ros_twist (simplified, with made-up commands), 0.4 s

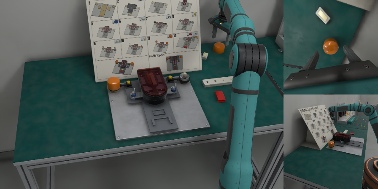R 885 -267 71, 0 0 -100, 91 42 0, 80. Base. Camera -447 483 1035, 71 -17 -68, -23 -97 1

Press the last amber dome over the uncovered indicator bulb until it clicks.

twist: {linear: {x: -0.001, y: -0.003, z: -0.104}, angular: {x: 0.00, y: 0.00, z: 0.00}}
gripper: {position: 0.080}
cmd_vel: {linear: {x: 0.000, y: 0.000}, angular: {z: 0.000}}
